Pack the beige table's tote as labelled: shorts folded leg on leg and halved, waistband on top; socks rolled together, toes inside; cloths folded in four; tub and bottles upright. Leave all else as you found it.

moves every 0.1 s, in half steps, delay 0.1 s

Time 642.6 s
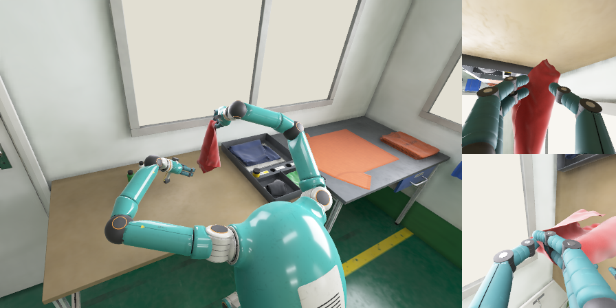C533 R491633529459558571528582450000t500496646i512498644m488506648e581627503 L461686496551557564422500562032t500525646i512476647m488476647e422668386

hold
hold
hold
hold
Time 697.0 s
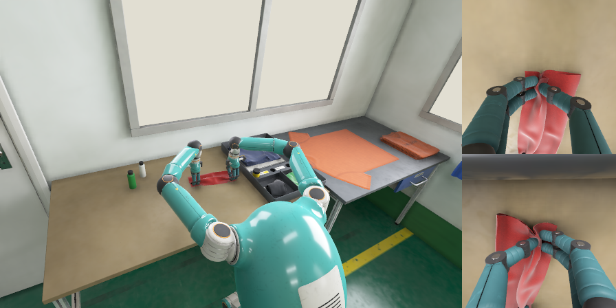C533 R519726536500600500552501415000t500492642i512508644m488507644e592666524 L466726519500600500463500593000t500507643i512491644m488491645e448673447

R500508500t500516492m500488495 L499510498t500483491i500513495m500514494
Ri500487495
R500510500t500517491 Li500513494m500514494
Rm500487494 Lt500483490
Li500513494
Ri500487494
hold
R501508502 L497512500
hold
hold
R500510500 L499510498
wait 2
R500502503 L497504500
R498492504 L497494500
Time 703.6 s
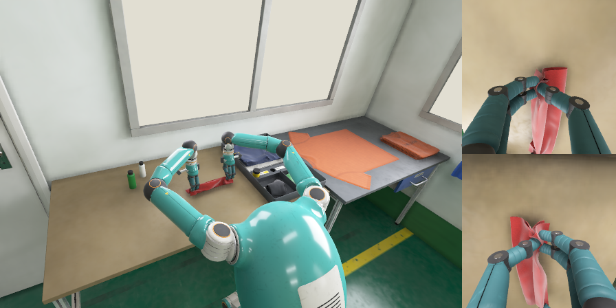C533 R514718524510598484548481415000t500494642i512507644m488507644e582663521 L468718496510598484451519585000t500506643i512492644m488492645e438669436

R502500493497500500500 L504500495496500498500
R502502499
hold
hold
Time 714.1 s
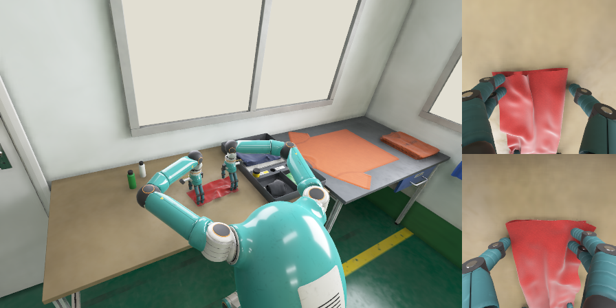C533 R514726524500600500552500415097t500443645i512559646m488557647e589667523 L470726494500600501448499585105t500560645i512437646m488437646e433672429

R502504499 L502506496
Ri500500501 Li500501500m500501500
Ri500499501 Li500502501m500502500
Ri500498500m500499500 Li500503501m500503500
Ri500497500 Li500503501
Ri500497500 Li500504501m500503501
Ri500497500m500498500 Lm500503501
R501500502i500496500 L498504501i500504501m500503501
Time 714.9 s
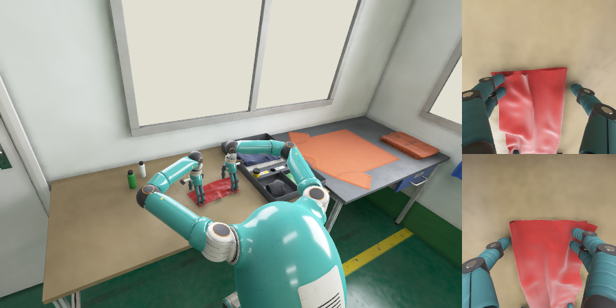C533 R514726524500600500552500415099t500443645i512559646m488558647e589667523 L471726493500600500448500585106t500561645i512438646m488438646e433672428

R501488502i500496501 L498498501i500505501m500504501
R498472501t500499500i500498500 L500490500i500503501m500503501
R497460500501506502500t500503501i500497501m500497501 L500480500t500496501i500504501m500504501
R499456498500514500500t500502500i500497500m500496500 L499472498t500500501i500499500m500499500
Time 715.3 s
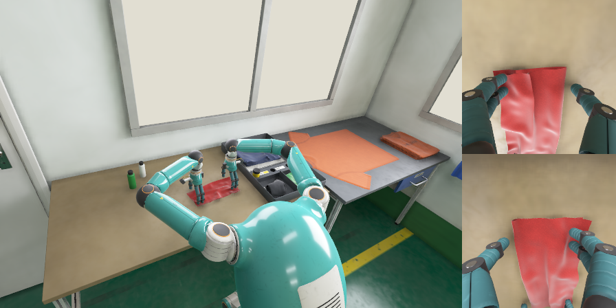C533 R514721524499600501551501414096t500443646i512555647m488557647e589664523 L471723493500600501448499585102t500560645i512442647m488442647e433671428

R498462497500524500500t500504500i500496500 L500470500t500501500
R492470493500530500500t500511500i500491500m500491500 L500470500500498500500t500501499i500498499
R489476488500534500500t500503500i500497500m500496500e485482493 L496472498t500497500i500501500m500502500
R485480486500534500500t500501500i500496500m500495500e484480492 L492472496500496500500t500497500i500502500
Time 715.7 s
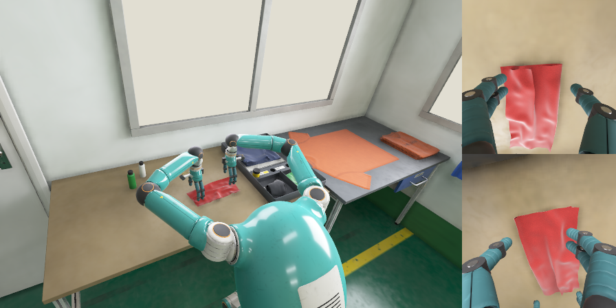C533 R513714522499600501531501405081t500451646i512549647m488549647e587660522 L470717493500600501447499585102t500560645i512441647m488441647e433668428

R484484485500532500500t500499500 L491472494t500495500
R484486485500532500500t500501500i500496500m500495500 L488476494500498500500t500490501i500507501m500506501
R484486485500534500500t500503500i500496500 L485476493500496500500t500500501i500500499m500501500
R483490483499534498500t500505500i500495500m500495500 L483476490t500495500i500505500m500506500
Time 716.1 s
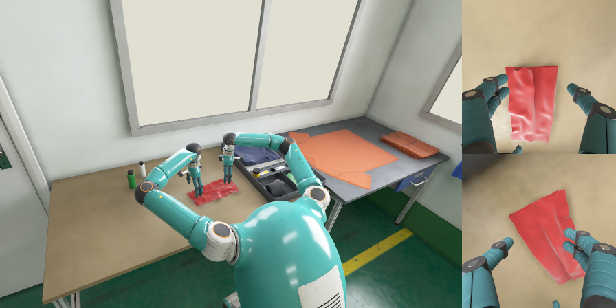C533 R508710519499600501502501400078t500450646i512545647m488545647e584658520 L467710491500600501444499583092t500554647i512445647m488445647e433665426

R481492481500534500500i500495500m500496500 L483478490500498500500t500503499i500500499m500500499
R481496484500534500500t500504500i500495500m500495500 L483480490500498500500t500497500i500504500m500503500
R485498486500532500500i500496500 L481480491498496501500t500502499i500501499m500500499
R486500488500532500500t500503500i500495500m500495500e487490492 L480478490t500497500i500504500m500504500
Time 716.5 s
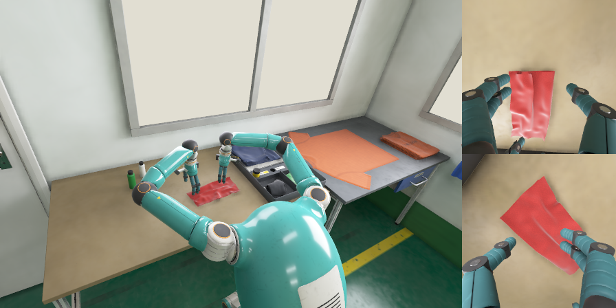C533 R505709515500600501480501402069t500454646i512541647m488541647e579657518 L463706489499600501443499582088t500553646i512447647m488447647e432663423

R485500486500534500500t500503500 L483478490500498500500t500500499i500501500m500501500
R484500485500534500500t500504500i500496500m500496500 L483478490500496500500t500495500i500504500m500504500
R483502487500532500500t500505500i500497500m500497500 L481480491500496500500t500499500i500502500m500501500
R483502487500532500500t500505500i500496500m500496500 L481480491500496500500t500496500i500504500m500504500
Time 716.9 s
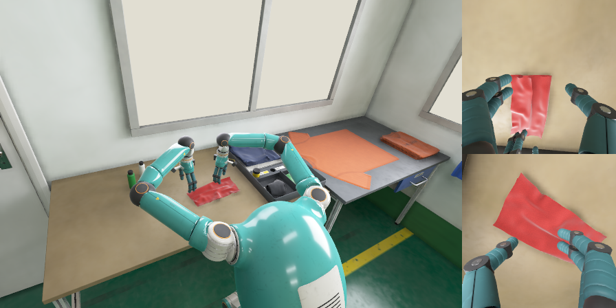C533 R501709512500600501453501412060t500459646i512536647m488536647e576655517 L459701487499600501441499580083t500550646i512451646m488450647e431661420

R484502485500534500500t500505500 L480480490500496500500t500499500i500502500m500502500
R485500486500534500500t500505500i500496500m500496500 L480480490500496500500t500496500i500505500m500504500
R483502487500532500500t500505500 L480480490500496500500t500488500i500511500m500510500
R483502487500532500500t500503499i500497499m500497499e486494491 L480480490500496500500t500497500i500504500m500504500
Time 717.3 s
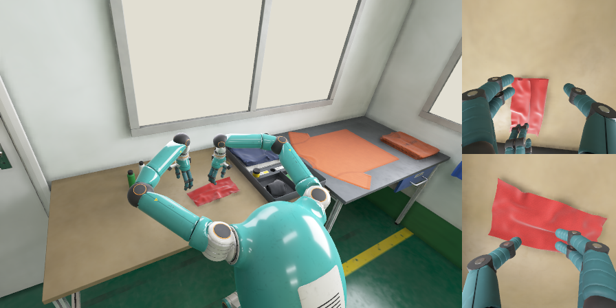C533 R497710509500600501432501427051t500465646i512533647m488533647e572655515 L455696485499600501438499579069t500543646i512457647m488457647e430660417

R484504485500534500500t500511497i500491498m500491498e485490489 L480482490500496500500t500499500
R485504486500532500500t500502500i500499500m500499500 L480482490500496500500t500502500m500499500
R487504489498524501500t500507499i500495500m500495500 L485486493i500499500
R491502494498514501500t500499501i500501501m500501501 L492492496
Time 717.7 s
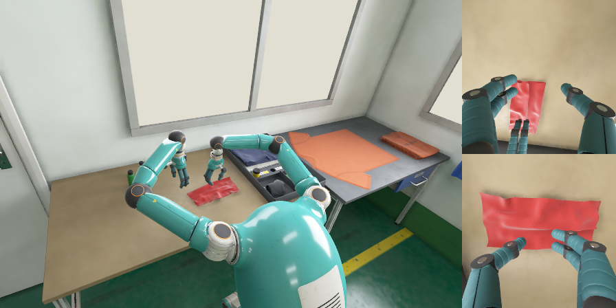C533 R494710506500600501418500443040t500471645i512528646m488528646e569654513 L451693483500600501436499577070t500544646i512457646m488457647e429658415

R496500498500506500500t500504500i500497500m500497500 L496498498
Rt500498501i500501500m500501500
Ri500501500m500501500
L500500500
R501502502t500499500
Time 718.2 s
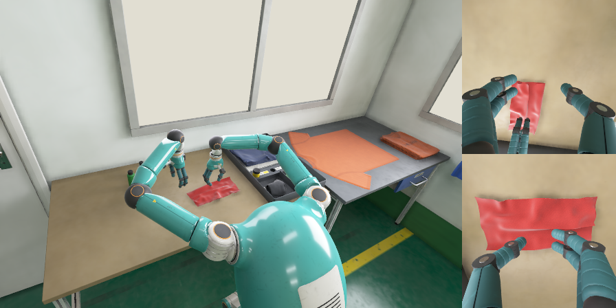C533 R494710506500600501417500444041t500470646i512528646m488529646e568654513 L450693483499600501436499577070t500544646i512457646m488457647e429658415

R503508500
R506514501
R508524504
R508530504
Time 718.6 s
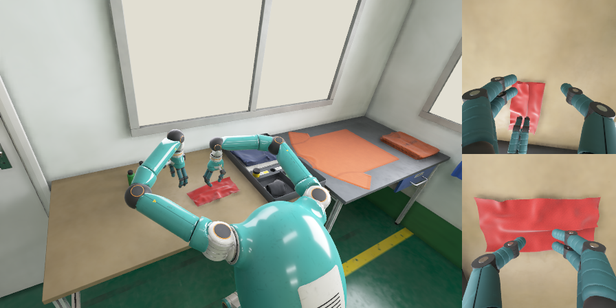C533 R495713507500600501417500444042t500470645i512529646m488529646e569655514 L450693483499600501436499577070t500544646i512457646m488457647e429658415

R507534502
R506534501
R504534502
R501532502498500501500e502508503
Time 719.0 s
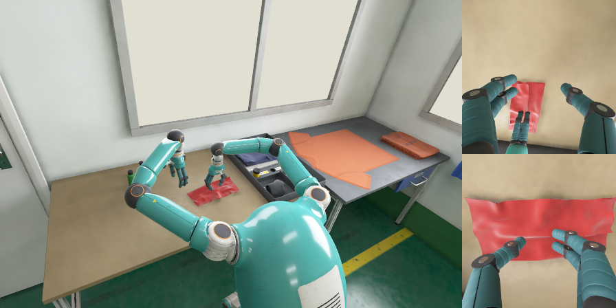C533 R496722507500600501417500444042t500470645i512529646m488529646e570659515 L450693483499600501436499577070t500544646i512457646m488457647e429658415

R500524500e501504502
R500514500e498506501
R500508500e498506501
hold
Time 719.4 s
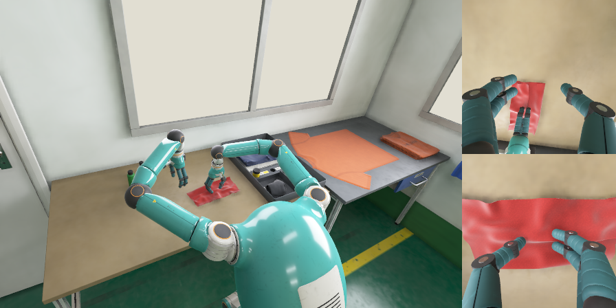C533 R496725507500600500417500444042t500470645i512529646m488529646e570660516 L450693483499600501436499577070t500544646i512457646m488457647e429658415

hold
hold
hold
R500502500
R500506500
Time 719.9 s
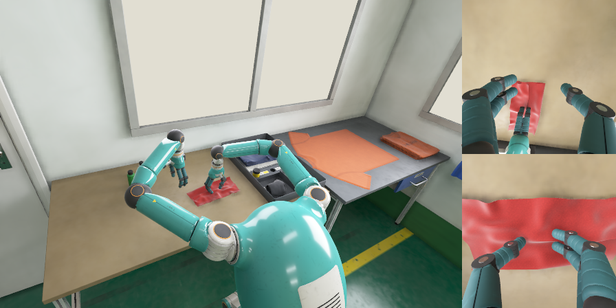C533 R496725507499600500417500444042t500470645i512529646m488529646e570660516 L450693483499600501436499577070t500544646i512457646m488457647e429658415

R502508499
R500508500
R500508500
R500510500
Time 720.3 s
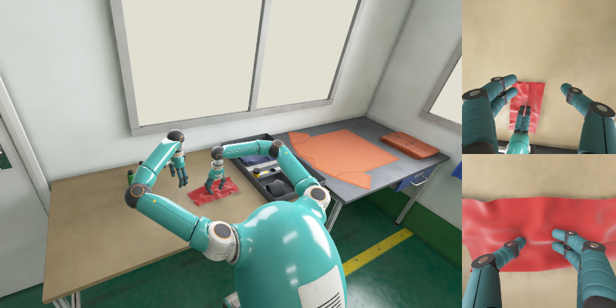C533 R496726507499600500417500444042t500470645i512529646m488529646e570661516 L451693483499600501436499577070t500544646i512457646m488457647e429658415

hold
R500508500t500502500i500498500m500498500
Rt500505499i500496499m500496499
Rt500512497i500491498m500491498
Rt500516495i500488497m500488497
Rt500516495i500488497m500488497
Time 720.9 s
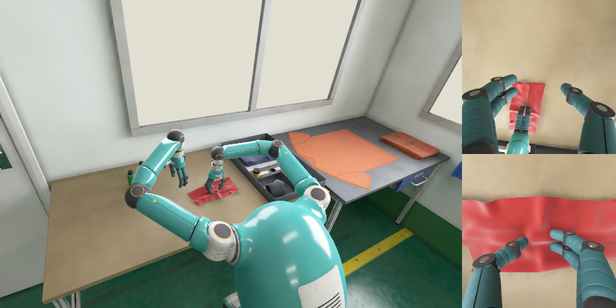C533 R496726507499600500417500444025t500479643i512522645m488522644e570661516 L450693483499600501436499577070t500544646i512457646m488457647e429658415

Rt500510498i500491499m500491499
R501506502t500503501i500496501m500496501
Rt500498503i500500502m500500502
R501506502t500497503
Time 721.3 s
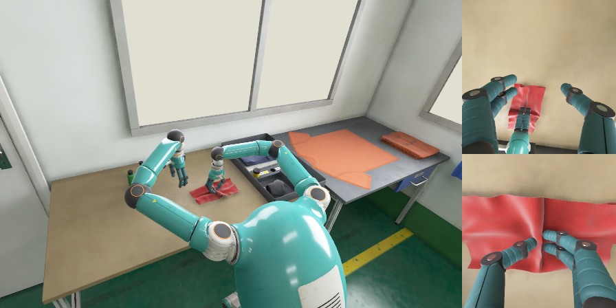C533 R496726507499600500417499444010t500487642i512514644m488514644e570661516 L451693483499600501436499577070t500544646i512457646m488457647e429658415

R501508502t500497503
Rt500496502m500502502
Rt500495502i500503502m500503502
Rt500491502i500506502m500506502
Rt500490503i500508502m500508502
R500508500t500490503i500509502m500508502
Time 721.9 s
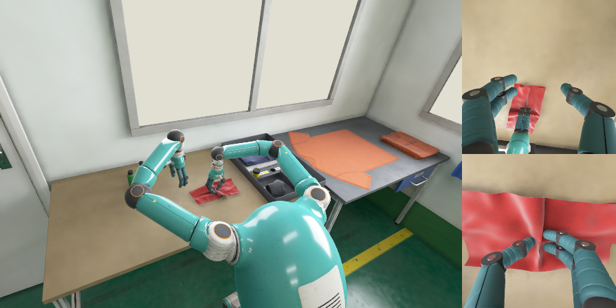C533 R496726507499600500417499444016t500483643i512516645m488517645e570661516 L451693483499600501436499577070t500544646i512457646m488457647e429658415

Rt500491503i500509502m500508502
Rt500491503m500507502
R503510500t500491502i500506501m500506501
R503508500t500496501i500503501m500503501
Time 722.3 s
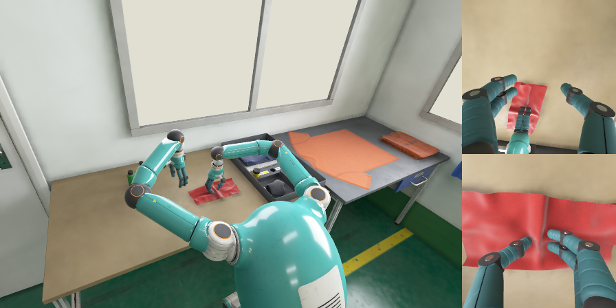C533 R496726507499600500417499444027t500479645i512523646m488522646e570661516 L451693483499600501436499577070t500544646i512457646m488457647e429658415

Rt500502500i500498500m500498500
Rt500507499i500494499m500494499
Rt500512497i500490498m500490498
Rt500514495i500489497m500489497
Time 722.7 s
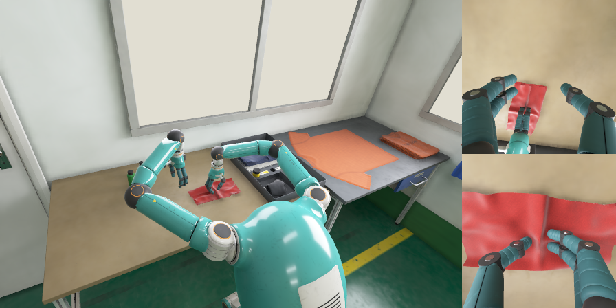C533 R496726507499600500417499444017t500484644i512519646m488518645e570661516 L451693483499600501436499577070t500544646i512457646m488457647e429658415

Rt500512495i500490497m500490497
Rt500505499i500494499m500494499
Rt500499502i500499501m500499501
R500506500t500496503i500502502m500501502
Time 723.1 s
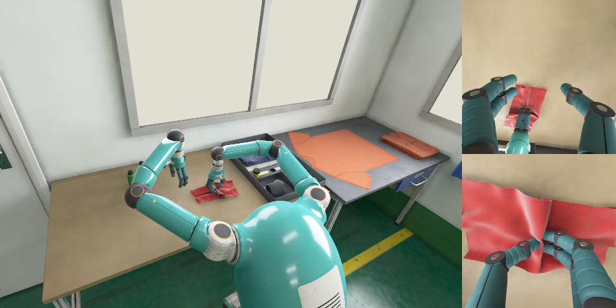C533 R496727507499600500417499444002t500492642i512511644m488511644e570661516 L451693483499600501436499577070t500544646i512457646m488457647e429658415

hold
R501508502t500497502m500502502
Rt500497502i500503502
Rt500497502m500503502
Rt500496502i500503502
Rt500495502
Rt500495502m500503502
R500508500t500496502
Rt500501500i500500501m500500501
Rt500506498i500496499m500496499
Rt500509497i500494498m500494498
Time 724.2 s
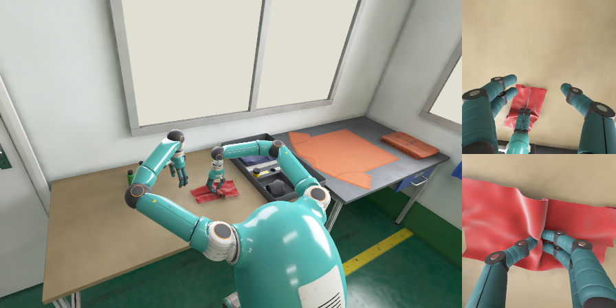C533 R496726507499600500417499444004t500490644i512511645m488511645e570661516 L451693483499600501436499577070t500544646i512457646m488457647e429658415

R501508502t500511495i500492497m500493497
Rt500513494i500491496m500490496
Rt500514493i500490496m500488496
Rt500516492i500488495m500487495
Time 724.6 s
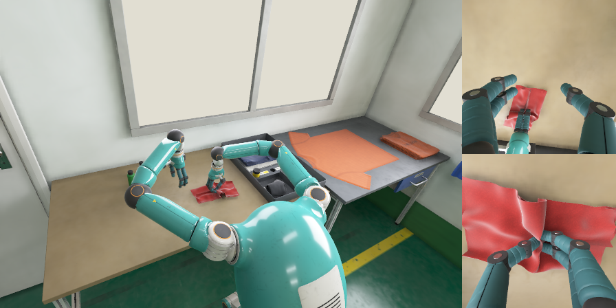C533 R496726507499600500417499444000t500494642i512507644m488508644e570662516 L451693483499600501436499577070t500544646i512457646m488457647e429658415

R501508502t500516491m500486494
Ri500488495
Rt500517491m500486494
Ri500487494
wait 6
R500496500
R500488500500500497500
R500476500m500486494
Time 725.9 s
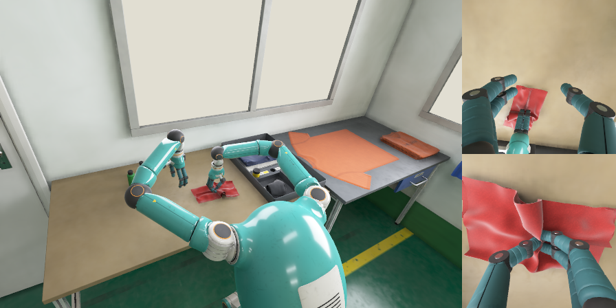C533 R496725507500600500417500444000t500495643i512507644m488508644e570661516 L450693483499600501436499577070t500544646i512457646m488457647e429658415

R502464499499502498500
R500460500499502498500m500486494
R499460498t500517490
R499460498i500486494
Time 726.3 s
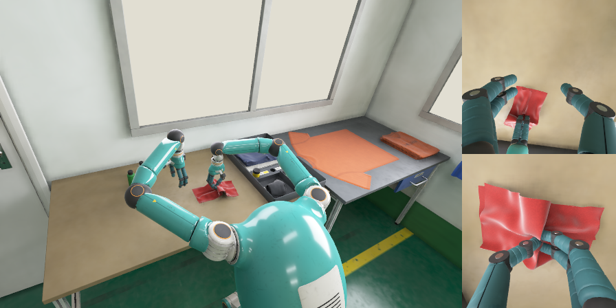C533 R496716507501600500417500445000t500495643i512507644m488507645e570657515 L450693483499600501436499577070t500544646i512457646m488457647e429658415

R500460500
R500460500e499474491
R500458500
R500460500
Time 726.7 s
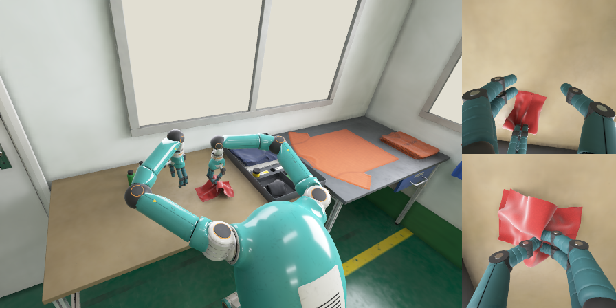C533 R496708507501600500416500445000t500495643i512507644m488507645e570652513 L450693483499600501436499577070t500544646i512457646m488457647e429658415

R500460500
R500460500
R499460498
R499460498
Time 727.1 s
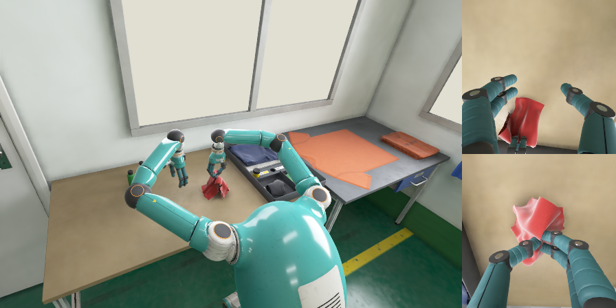C533 R496698507501600500416500445000t500495643i512507644m488507645e570649512 L450693483499600501436499577070t500544646i512457646m488457647e429658415

R500462500
R500462500
R500460500
R499460498e495476486
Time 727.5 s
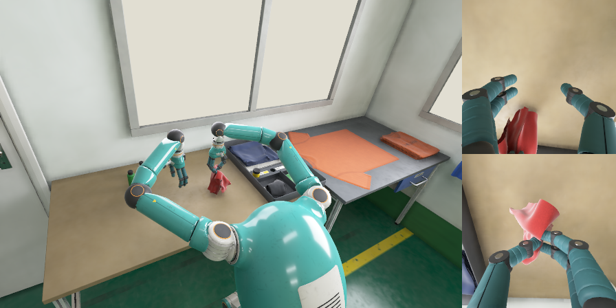C533 R496689507501600499416500445000t500495643i512507644m488507645e569645510 L450693483499600501436499577070t500544646i512457646m488457647e429658415

R499462498502500499500
R500472500
R501482502
hold
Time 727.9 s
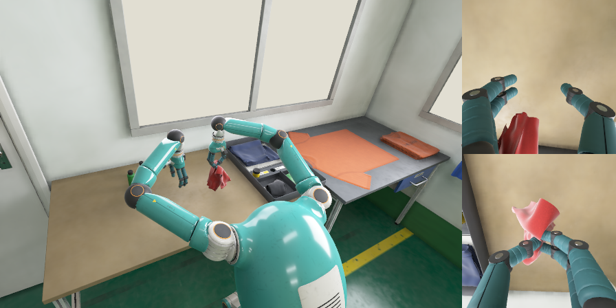C533 R496683507501600500416501445000t500495643i512507644m488507645e568642507 L450693483499600501436499577070t500544646i512457646m488457647e429658415

R500498500
hold
hold
hold
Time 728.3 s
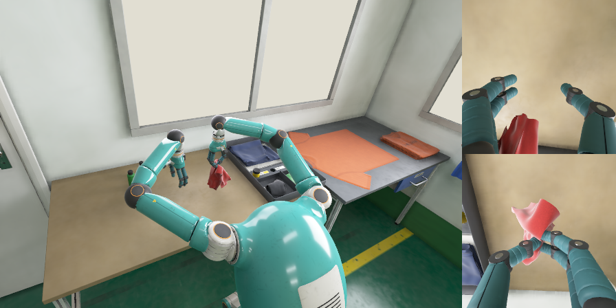C533 R496683507501600500416501445000t500495643i512507644m488507645e568642507 L450693483499600501436499577070t500544646i512457646m488457647e429658415

hold
hold
hold
hold
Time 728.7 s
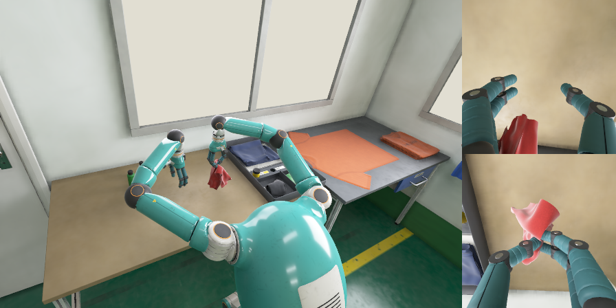C533 R496683507501600500416501445000t500495643i512507644m488507645e568642507 L450693483499600501436499577070t500544646i512457646m488457647e429658415

hold
hold
hold
hold
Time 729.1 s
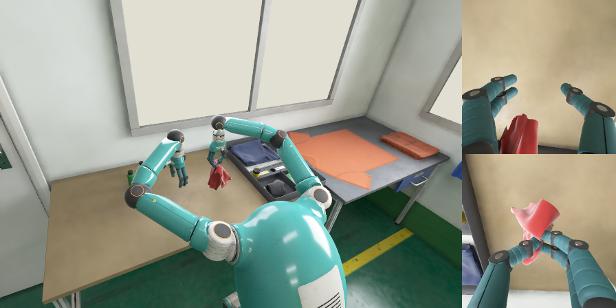C533 R496683507501600500416501445000t500495643i512507644m488507645e568642507 L450693483499600501436499577070t500544646i512457646m488457647e429658415

hold
hold
hold
R509492499500494500500
R519486499500488500500
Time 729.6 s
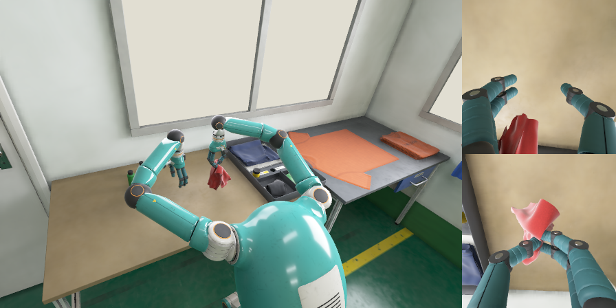C533 R497683507501600500417501444000t500495643i512507644m488507645e569641508 L450693483500600501436499577070t500544646i512457646m488457647e429658415

R530478498498482501500
R538472494498478501500
R542468494501476502500
R542470494500474500500
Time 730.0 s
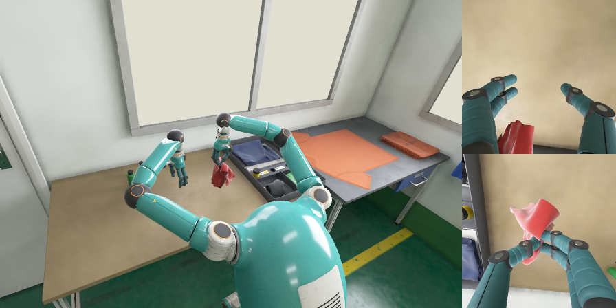C533 R505677506500600500427500431000t500495643i512507644m488507645e576639510 L450693483500600501436499577070t500544646i512457646m488457647e429658415

R545474494500474500500
R545480494500474500500e541490509
R545486494500474500500e541494509
R544490493498474501500e540498510
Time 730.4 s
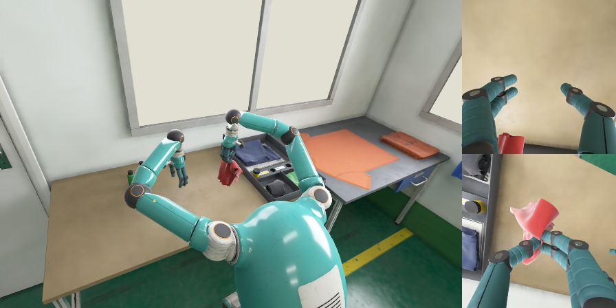C533 R515672504499600501443500418000t500495643i512507644m488507645e585638512 L450693483500600501436499577070t500544646i512457646m488457647e429658415

R544494493499474498500
R544494493499474498500
R544496493500474500500
R544496493500474500500
